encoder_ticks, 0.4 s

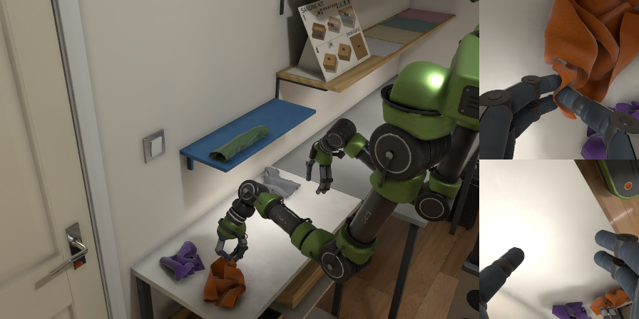R joints -9 -1 122 -17 -84 -143, 499 -168 201, 6 13 -99, -88 47 1, 70, tips 0 -44 145, 12 43 146, -12 43 147. L joints -10 11 87 -38 -85 -108, 558 207 81, 1 0 -100, 45 89 0, 0, tips 0 7 143, 12 -7 145, -12 -7 145. Torso joints 715. Camera -189 1071 1093, 55 -67 -50, -76 -64 1
1941,2038,3432,1850,1091,416,70,0,-44,145,12,43,146,-12,43,147,1936,2168,3043,1615,1079,820,0,0,7,143,12,-7,145,-12,-7,145,715

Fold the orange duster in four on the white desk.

1989,1984,3457,1981,1192,432,70,0,-45,145,12,43,146,-12,43,147,1923,2157,3219,1673,1000,659,0,0,2,141,12,-3,143,-12,-3,144,715
